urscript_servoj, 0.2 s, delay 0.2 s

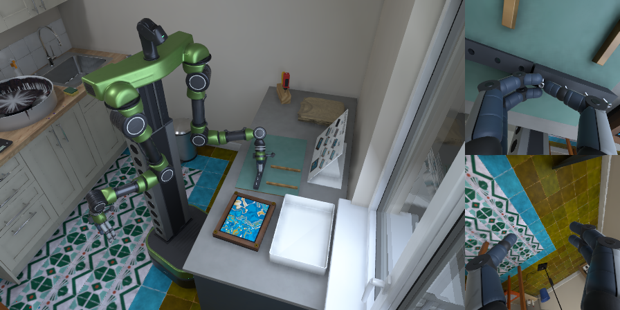R joints 100 -20 125 -20 -95 -100, 43 -495 76, 32 -13 -94, 95 0 32, 84, tips 0 -51 146, 12 50 147, -12 50 147. L joints 36 -11 110 40 -95 97, 375 346 36, 0 0 -100, 61 -79 0, 1, tips 0 10 130, 12 -9 131, -12 -7 131. Torso joints 679. Base. Camera 1147 -840 1443, -47 57 -67, 79 61 -3
servoj([1.7380, -0.3439, 2.1802, -0.3516, -1.6595, -1.7411]) # right
rq_move(85) # right
set_thumb([0.000, -0.051, 0.146]) # right
set_index([0.012, 0.050, 0.147]) # right
set_middle([-0.012, 0.050, 0.147]) # right
servoj([0.6224, -0.1899, 1.9113, 0.6973, -1.6666, 1.6891]) # left
rq_move(254) # left
set_thumb([0.000, 0.010, 0.130]) # left
set_index([0.012, -0.009, 0.131]) # left
set_middle([-0.012, -0.007, 0.131]) # left
set_torso([0.679])
set_base([0.000, 0.000, 0.0000])

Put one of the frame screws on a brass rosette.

set_index([0.012, 0.051, 0.147]) # right
servoj([0.6242, -0.1888, 1.9349, 0.6990, -1.6866, 1.7037]) # left
set_thumb([0.000, 0.009, 0.129]) # left
set_index([0.012, -0.009, 0.130]) # left
set_middle([-0.012, -0.008, 0.130]) # left
set_base([0.000, 0.000, 0.0002])
